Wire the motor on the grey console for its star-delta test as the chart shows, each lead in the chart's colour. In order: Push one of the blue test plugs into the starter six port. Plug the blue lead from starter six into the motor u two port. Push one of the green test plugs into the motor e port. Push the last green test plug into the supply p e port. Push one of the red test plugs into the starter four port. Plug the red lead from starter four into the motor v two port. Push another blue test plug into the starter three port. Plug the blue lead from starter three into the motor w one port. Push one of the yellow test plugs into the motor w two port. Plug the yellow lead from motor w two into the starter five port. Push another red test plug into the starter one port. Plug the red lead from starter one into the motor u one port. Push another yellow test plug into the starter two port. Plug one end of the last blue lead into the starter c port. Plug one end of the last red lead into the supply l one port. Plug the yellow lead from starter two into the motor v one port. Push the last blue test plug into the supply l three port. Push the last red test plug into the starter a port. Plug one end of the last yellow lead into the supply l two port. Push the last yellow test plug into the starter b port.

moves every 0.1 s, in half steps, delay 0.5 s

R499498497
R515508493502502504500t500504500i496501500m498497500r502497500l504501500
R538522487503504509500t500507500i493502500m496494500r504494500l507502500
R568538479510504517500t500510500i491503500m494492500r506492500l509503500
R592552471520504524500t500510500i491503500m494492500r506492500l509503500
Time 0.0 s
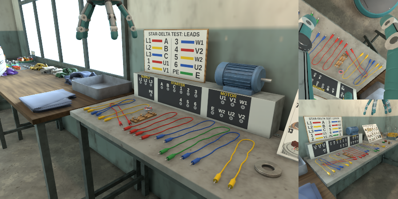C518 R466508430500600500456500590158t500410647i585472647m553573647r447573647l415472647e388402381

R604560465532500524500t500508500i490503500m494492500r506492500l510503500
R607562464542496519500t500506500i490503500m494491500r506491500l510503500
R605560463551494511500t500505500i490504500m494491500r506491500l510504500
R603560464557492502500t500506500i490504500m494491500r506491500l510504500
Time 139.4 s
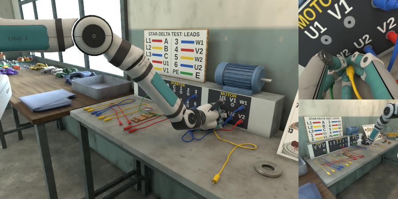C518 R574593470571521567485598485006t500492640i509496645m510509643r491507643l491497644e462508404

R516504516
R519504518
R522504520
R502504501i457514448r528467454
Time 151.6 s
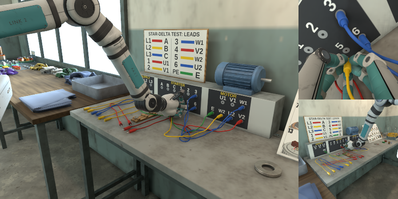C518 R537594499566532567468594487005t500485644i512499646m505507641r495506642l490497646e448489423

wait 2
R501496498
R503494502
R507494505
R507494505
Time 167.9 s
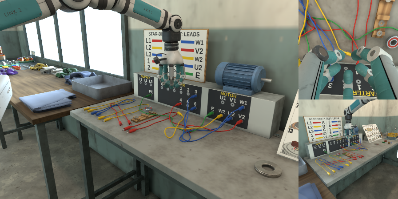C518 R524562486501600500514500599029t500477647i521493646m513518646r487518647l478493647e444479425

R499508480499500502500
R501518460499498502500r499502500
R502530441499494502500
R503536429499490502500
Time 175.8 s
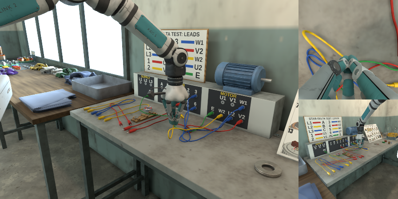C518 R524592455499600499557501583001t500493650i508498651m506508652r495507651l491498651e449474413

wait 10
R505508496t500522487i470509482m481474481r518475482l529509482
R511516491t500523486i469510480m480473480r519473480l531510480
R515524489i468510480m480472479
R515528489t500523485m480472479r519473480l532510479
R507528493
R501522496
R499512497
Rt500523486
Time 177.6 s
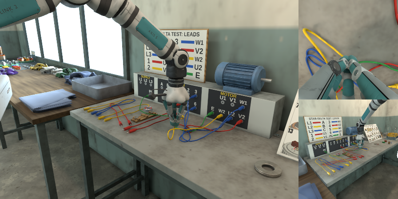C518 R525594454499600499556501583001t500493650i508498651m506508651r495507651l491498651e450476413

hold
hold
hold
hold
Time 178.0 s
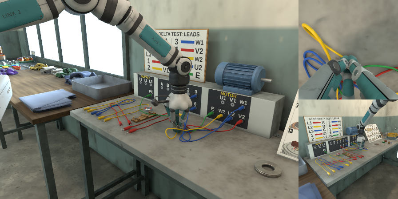C518 R527600453499600500557501582001t500493649i508498651m506508651r495507651l491498651e452481413

hold
R499504497
R492506494
R480504486
R466504479
R453504473
R445506470
R445506470
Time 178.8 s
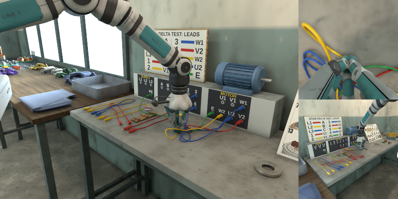C518 R527600453499600499557501582001t500493650i508498651m506507651r495507651l491498651e452482413

R448506467
R449506461
R456506455
R462506450
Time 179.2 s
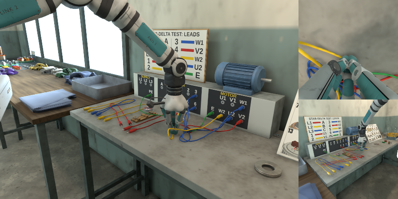C518 R522600449500600500557500582001t500493649i508498651m506508651r495507651l491498651e450475412

R472506445
R482504442499500502500
R490504440
R500506440
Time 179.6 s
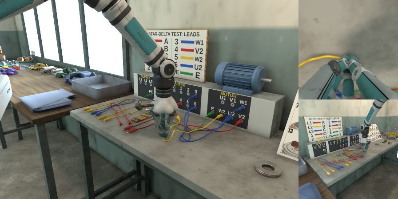C518 R512600443500600500556500583001t500493649i508498651m506508651r495507651l491498651e446467409

R507506440
R513504441
R521504444
R526504448
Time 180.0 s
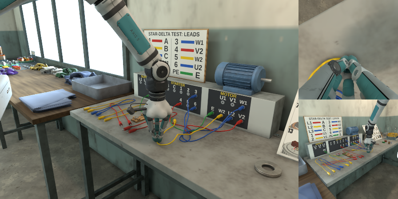C518 R506600433500600500556500583001t500493649i508498651m506508651r495507651l492498651e444461404

R529504450
R534504450
R536504454
R536504454
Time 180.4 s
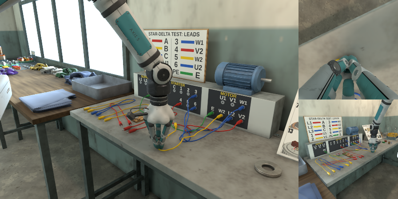C518 R508600421500600500556500583001t500493649i508498651m506508651r495507651l492498651e446460398

R531504458
R525504466
R516504477
hold
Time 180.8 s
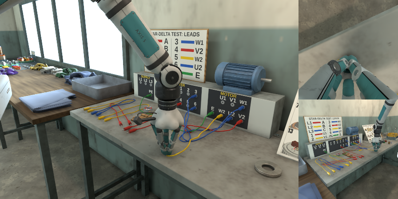C518 R515600411499600500556500583001t500493649i508498651m506508651r495507651l492498651e449462393

hold
hold
R498480496500504500500l531510480
R497452501498512499500t500515489i477507486m485479485r514480486l523507485
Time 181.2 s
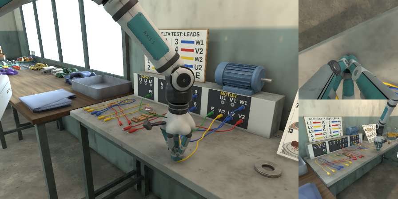C518 R522600403499600500556500583001t500493649i508498651m506508651r495507651l492498651e452465389

R499430516501540496500t500498496i497500494m497496493r502496494l504501493
R498426535502570494500t500487497i511496496m506509496r493510496l487496497
R498444552501586498500t500485498i515495498m509514497r489515498l487496495
R500468563502590501500t500487499i511497497m508513495r491513495l487496495
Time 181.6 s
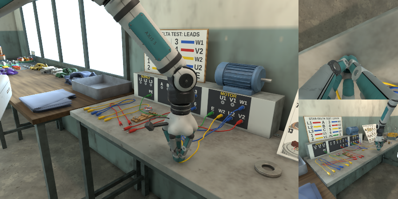C518 R523600402500600500556501583001t500493649i508498651m506508651r495507651l492498651e452466388

R502486564502590501500t500495500i507498499m505508498r495507498l492497498
R501496562502592501500m501501499r499501499l497499501
R500500560502592501500i501500500m500499501r501499501l500500502
R500502563502592501500
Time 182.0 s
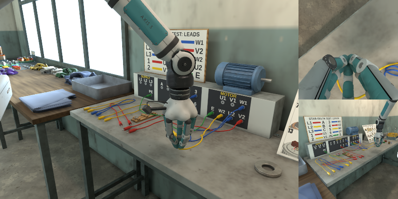C518 R523587406502600500578498562007t500488647i510496649m507509649r493508649l489496649e446458389

R500502568500590500500
R499504572500586500500
R500502568500568500500
R499502558503546499500
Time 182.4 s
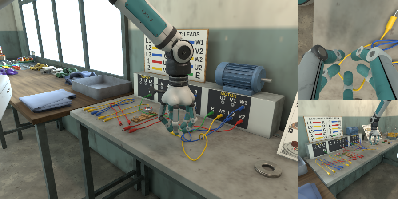C518 R524583420501600499600499498032t500477646i521493646m514520645r486520646l477493645e445458396

R500500536501526498500
hold
hold
R499498497
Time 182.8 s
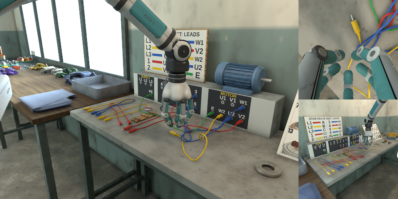C518 R524584435500600499577499436030t500477647i521493647m514519646r487518646l478493647e446463403

hold
R499506502503496499500
R498530511503488499500
R496552517503482499500
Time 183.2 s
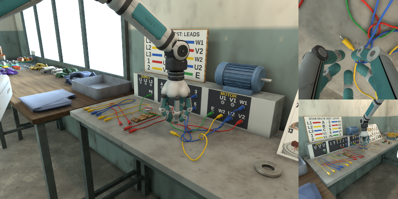C518 R524585444500600499560499420030t500477647i521493647m514518646r487518646l478493647e447466407

R494558515502486501500
R496552509502492501500
R499540502501496498500
R499528497
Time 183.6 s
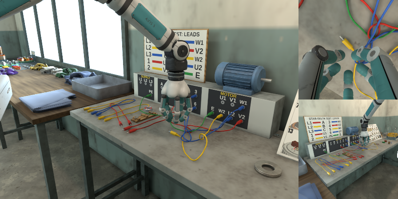C518 R524585444500600500561500421030t500477647i521493647m514518646r487518646l478493647e447466407

R499512497
R498506496m499500500
Rt500501500
Rm499500501
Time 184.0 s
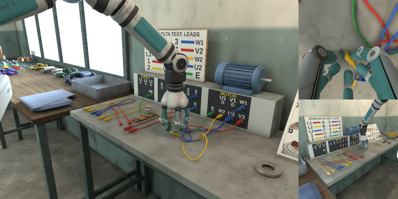C518 R523597448499600501569501428030t500477647i521493647m514518646r487518646l478493647e450474410

Rt500500501i499500500l501500500
R499494497t500499500i496501500m498497500r503496500l504501500
R498488496i495502500m497495500l505501500
R498484496i495502500m497495500r500499500l505502500
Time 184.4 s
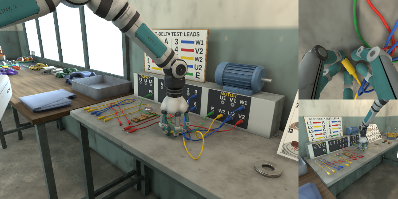C518 R523601448500600501569500428030t500477646i521493647m514518646r487518647l478493647e451476411

R498484499i495502500m499500500l505502500
R498488499i495502500m500501499l505502500
Ri495502500r500501500l505502500
Ri494502499l506502499
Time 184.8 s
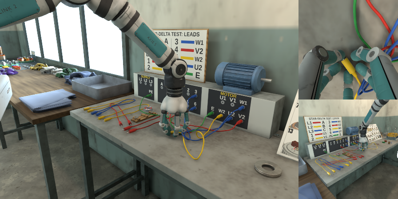C518 R523600448500600501569500428028t500477647i520493647m513518647r487517647l480493647e451476411

Ri494502500l506502500
Ri495501500l505502500
Ri494502502l506502501
Rt500501500i494502501m499498499r502498499l506502501
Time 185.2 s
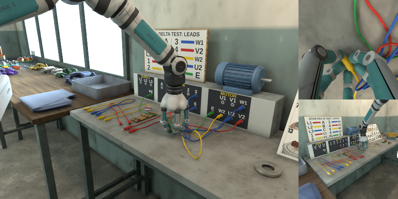C518 R523598448500600501569500428027t500476646i514496647m512516647r487517647l486495647e450474410

Rt500502499i497501496m498497498r503497498l503501497
Rt500503499i497501495m497497499r503496498l503501496
R503498495t500506498i492502493m495494497r505493497l508502493
R508496488t500502501i496500502m500500501r500499501l503500502
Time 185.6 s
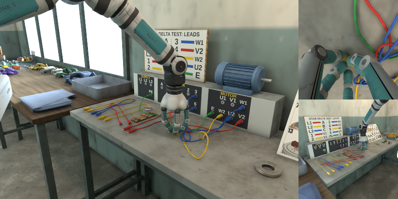C518 R523598448500600501569500428028t500476646i508497647m512516647r487517647l492498647e450474410

R511496483t500502502m499498502r501499502l503500503
R510496485t500502501r501498501
R507496490t500505500m498497500r502497500
Rt500506500m497495500r503496500
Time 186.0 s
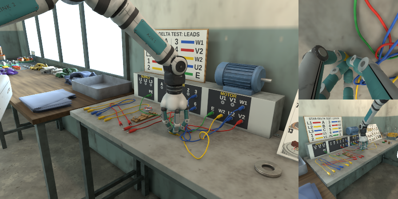C518 R523598448500600501569500428021t500479646i507499647m510514645r490514645l494499646e450474410

R499498497t500505500m496495499r503496500
Rt500505500m496495500r503495500
Rt500506499m495493500r504494499
R499498497t500500499i506498497m501500498r499500498l495498497
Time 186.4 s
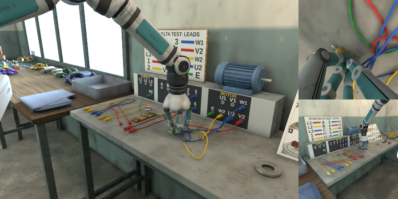C518 R525597445500600501569500428016t500482647i506498650m509512647r491512647l493498651e451474409

Rt500496499i513496499m503503497r497503498l488496498
Rt500493499i514496497m505506497r495506498l487496497
Rt500491499i515496498m507508499r494508499l486495498
Rt500489500i513496499m507510500r493509500l488496499
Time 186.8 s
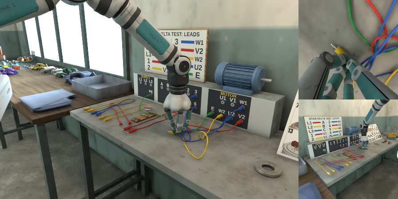C518 R526597445500600501569500428010t500486648i506498650m507511649r493511648l493498651e451475409

Rt500489500i512496500m507510500r493510501l488496500
Ri508497500m505507500
Rr497504500
hold
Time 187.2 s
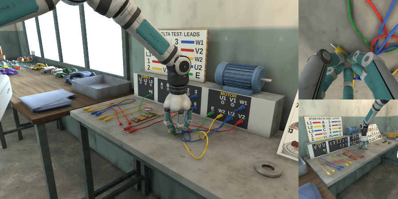C518 R526597445500600501569500428019t500482647i516495647m510514647r490514646l484495647e451475409

hold
hold
hold
hold
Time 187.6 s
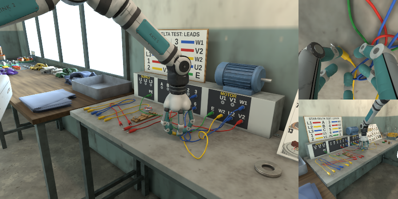C518 R526597445500600501569500428044t500470647i528491647m517524646r483524647l472491647e451475409

hold
R499494497
R499484497
R498472499
R498462499
R498468499
R499484497
hold
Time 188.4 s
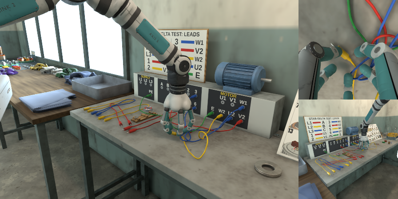C518 R526597445500600501569500428046t500469647i529491647m518525647r482525646l471490647e451474409

hold
hold
R502484494t500504500i497501500m498497500r502497500l505502500
R504470491t500506500i495501500m497496500r503496500l506502500
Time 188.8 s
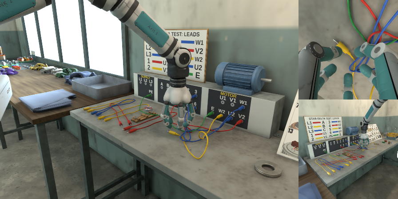C518 R526591445500600501569500428046t500469647i529491647m518525647r482525646l471490647e449471408

R505466489t500506500m497496500l506502499
R505472489499500502500t500505500i495502500m497496500r503496500l505502499
R505482493t500502499i498501499m499498499r501498499l503501499
R502492497t500506497i492503496m495493496r505493496l509503496
Rt500501500i498501500m499498500r501498500l501500500
